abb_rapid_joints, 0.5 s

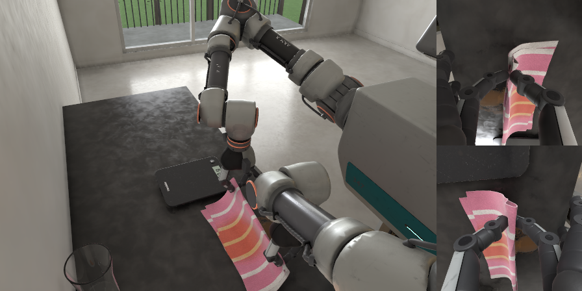R joints -43 124 33 132 -81 63 61, 353 -286 79, 0 0 -100, -100 0 0, 0, tips 0 -9 145, 23 83 143, 0 8 148, -23 78 145. L joints 111 5 -111 109 -75 66 97, 352 -38 79, 0 0 -100, 100 0 0, 0, tips 0 10 145, 23 -77 146, 0 -8 147, -23 -78 145. Torso joints 715. Base. Camera 662 263 699, -33 -72 -60, -92 40 3
T_ROB_R: MoveAbsJ [-42.7,123.6,32.7,132.4,-81.3,63.2,61.4], vmax, fine, tool0;
T_ROB_R: g_MoveTo 0.0;
T_ROB_R: Set_thumb [0.0,-9.4,145.3];
T_ROB_R: Set_index [23.0,83.1,143.3];
T_ROB_R: Set_middle [0.0,8.1,147.6];
T_ROB_R: Set_ring [-23.0,77.6,144.9];
T_ROB_L: MoveAbsJ [111.4,4.5,-111.0,108.6,-74.6,65.8,96.8], vmax, fine, tool0;
T_ROB_L: g_MoveTo 0.0;
T_ROB_L: Set_thumb [0.0,9.6,145.4];
T_ROB_L: Set_index [23.0,-77.3,145.5];
T_ROB_L: Set_middle [0.0,-7.8,147.0];
T_ROB_L: Set_ring [-23.0,-78.2,144.9];
Set_torso [715.4];
Set_base [0.0,0.0,0.0];

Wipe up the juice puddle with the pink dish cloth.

T_ROB_R: MoveAbsJ [-46.3,123.1,28.8,140.2,-90.4,59.2,70.7], vmax, fine, tool0;
T_ROB_R: g_MoveTo 0.3;
T_ROB_R: Set_thumb [0.0,0.9,140.6];
T_ROB_R: Set_index [23.0,82.8,143.4];
T_ROB_R: Set_middle [0.0,-8.3,139.6];
T_ROB_R: Set_ring [-23.0,77.5,144.9];
T_ROB_L: MoveAbsJ [109.1,-0.1,-113.3,114.1,-79.0,61.2,107.0], vmax, fine, tool0;
T_ROB_L: Set_thumb [0.0,-0.3,141.2];
T_ROB_L: Set_index [23.0,-77.2,145.6];
T_ROB_L: Set_middle [0.0,6.8,139.9];
T_ROB_L: Set_ring [-23.0,-78.1,144.9];
